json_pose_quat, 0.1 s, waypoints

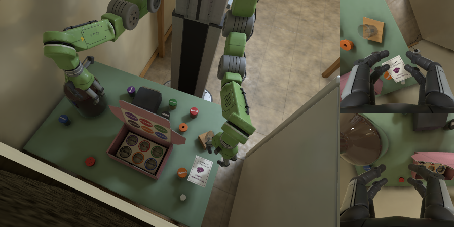R 555 -241 261, 0 0 -100, 0 100 0, 48, tips 18 -32 147, 18 32 147, -18 32 147, -18 -32 147. L 550 304 146, 0 0 -100, 52 85 0, 35, tips 18 26 146, 18 -26 147, -18 -26 147, -18 26 147. Base. Camera 846 201 924, -45 -16 -88, -37 93 2
{"right": {"position": [0.555, -0.241, 0.261], "rotation": [0.001, 0.000, -1.000, 0.000], "gripper": 0.048, "thumb": [0.018, -0.032, 0.147], "index": [0.018, 0.032, 0.147], "middle": [-0.018, 0.032, 0.147], "ring": [-0.018, -0.032, 0.147]}, "left": {"position": [0.550, 0.304, 0.146], "rotation": [0.001, -0.269, -0.963, 0.001], "gripper": 0.035, "thumb": [0.018, 0.026, 0.146], "index": [0.018, -0.026, 0.147], "middle": [-0.018, -0.026, 0.147], "ring": [-0.018, 0.026, 0.147]}, "base": [0.000, 0.000, 0.000]}

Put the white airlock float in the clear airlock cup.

{"right": {"position": [0.555, -0.241, 0.262], "rotation": [0.000, 0.000, -1.000, 0.000], "gripper": 0.047}, "left": {"rotation": [-0.001, -0.272, -0.962, -0.001], "gripper": 0.036}, "base": [0.062, -0.019, -0.002]}
